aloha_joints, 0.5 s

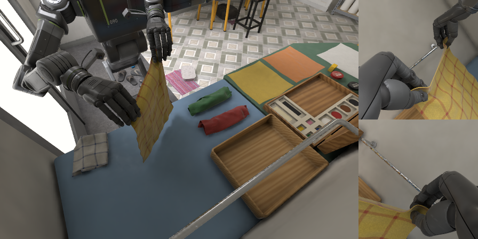R joints 61 40 -35 95 54 -45 9, 651 -174 302, 56 31 -77, 68 37 64, 0, tips 15 42 122, 21 55 125, 4 54 124, -13 51 121, -27 53 109. L joints 101 33 -93 132 18 -75 91, 471 -14 303, 59 -26 -77, -71 30 -64, 0, tips 16 -41 126, 22 -53 126, 4 -49 125, -12 -47 121, -28 -49 109. Torso joints 266. Base. Camera 948 -206 663, -50 28 -82, 52 85 -2
[1.771, 0.569, -1.628, 2.297, 0.313, -1.310, 1.584, 0.00, 0.016, -0.041, 0.126, 0.022, -0.053, 0.126, 0.004, -0.049, 0.125, -0.012, -0.047, 0.121, -0.028, -0.049, 0.109, 1.057, 0.700, -0.619, 1.665, 0.944, -0.783, 0.159, 0.00, 0.015, 0.042, 0.122, 0.021, 0.055, 0.125, 0.004, 0.054, 0.124, -0.013, 0.051, 0.121, -0.027, 0.053, 0.109, 0.266, 0.000, 0.000, 0.000]

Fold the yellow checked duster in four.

[1.805, 0.180, -1.605, 2.198, 0.383, -1.739, 1.720, 0.01, 0.016, -0.052, 0.122, 0.021, -0.046, 0.124, 0.004, -0.047, 0.125, -0.012, -0.046, 0.121, -0.028, -0.049, 0.109, 1.205, 0.581, -0.657, 1.324, 1.511, -0.841, -0.465, 0.00, 0.016, 0.050, 0.119, 0.020, 0.049, 0.123, 0.004, 0.052, 0.123, -0.013, 0.050, 0.121, -0.027, 0.053, 0.109, 0.265, 0.000, 0.000, 0.000]
